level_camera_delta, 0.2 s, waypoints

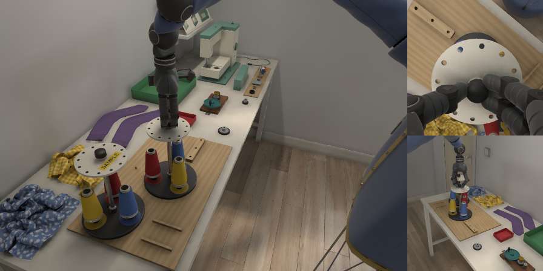R -96 482 753, 0 100 1, 22 0 -98, 17, tips 0 -20 176, 15 19 177, -15 19 178. Base. Camera 1503, 2 58 81, 100 -4 0

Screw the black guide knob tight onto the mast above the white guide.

R501498499500593500486t500514495i500492497m500490497 B499500500
